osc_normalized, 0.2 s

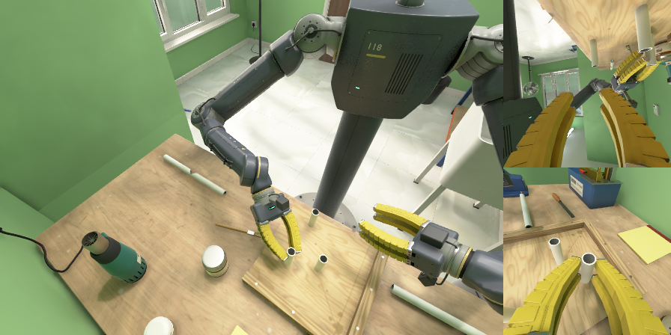R 611 -153 82, 61 61 -50, 70 -71 0, 19. L 507 13 175, -46 -80 -37, 87 -50 0, 43. Camera 839 -155 694, -60 -24 -77, -32 95 -4

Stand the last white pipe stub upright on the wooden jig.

[0.006, -0.002, -0.003, 0.011, -0.011, 0.002, 1.00, 0.000, 0.000, 0.000, 0.000, 0.000, 0.000, 0.24]
